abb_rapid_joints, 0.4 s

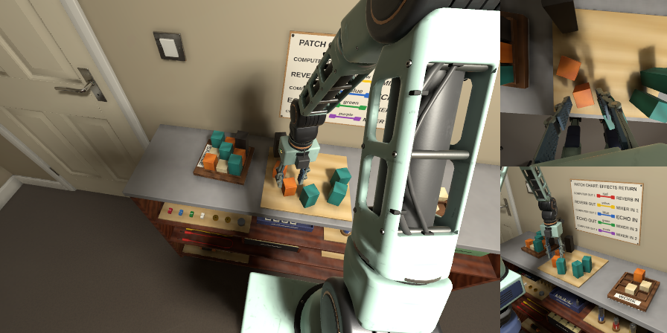R joints -6 33 7 121 -8 27 0, 428 86 920, -1 0 -100, 33 -94 -1, 58. Torso joints 442. Base. Camera -7 147 1569, 58 10 -81, 16 -99 0
MoveAbsJ [-6.1,33.4,6.9,120.7,-7.7,27.0,-0.4], vmax, fine, tool0;
g_MoveTo 57.9;
Set_torso [441.7];
Set_base [0.0,0.0,0.0];

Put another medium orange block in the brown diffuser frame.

MoveAbsJ [-6.5,35.1,6.4,120.7,-8.1,25.0,0.0], vmax, fine, tool0;
